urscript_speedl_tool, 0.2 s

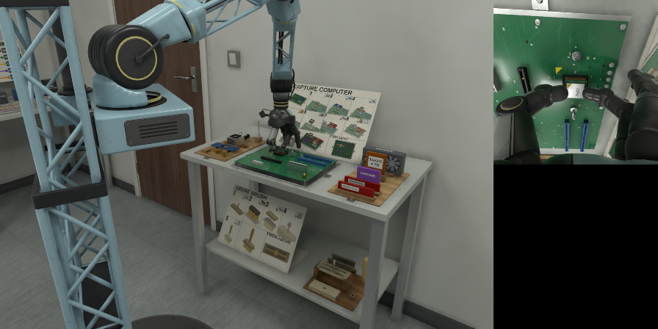R 131 534 1470, 0 100 0, 63 -1 78, 22, tips 0 -24 158, 30 95 176, 0 21 161, -30 95 176. Base. Camera 570, -1 38 93, 100 2 0

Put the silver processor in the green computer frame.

speedl(in_tool([0.000, -0.005, 0.029, 0.00, 0.00, 0.00]), a=5)
rq_move(243)
set_thumb([0.000, 0.000, 0.000])
set_index([0.000, 0.000, 0.000])
set_middle([0.000, 0.000, 0.000])
set_ring([0.000, 0.000, 0.000])
set_base([0.000, 0.000, 0.00])
